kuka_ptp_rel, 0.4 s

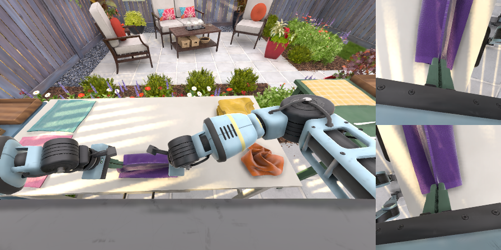R joints 100 10 -105 114 -125 69 18, 365 64 856, 23 25 -94, 97 2 25, 3. L joints 107 76 -116 135 -120 51 -24, 357 279 856, 24 -24 -94, -97 -2 -24, 3. Torso joints 453. Base. Head 0 52. Camera 161 0 1361, 62 0 -78, 0 -100 0

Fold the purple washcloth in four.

R: PTP_REL {A1 1.86, A2 0.92, A3 2.39, A4 -2.01, A5 5.86, A6 -0.98, A7 -4.86}
R: GRIP(3.5)
L: PTP_REL {A1 2.87, A2 -1.23, A3 2.05, A4 -2.31, A5 7.99, A6 2.91, A7 -3.95}
L: GRIP(3.4)
